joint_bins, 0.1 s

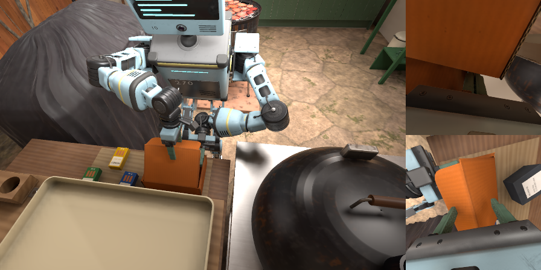R joints 140 7 -99 80 -75 85 -20, 538 14 1032, 14 1 -99, 99 0 14, 78. L joints 112 26 -113 124 -13 -104 113, 549 101 959, 100 7 -5, -8 99 -8, 2. Torso joints 387. Base. Camera 943 213 1642, -61 -14 -78, -16 99 -5

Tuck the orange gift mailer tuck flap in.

128 128 128 128 128 128 128 180 128 128 128 128 128 127 128 0 128 128 128 128
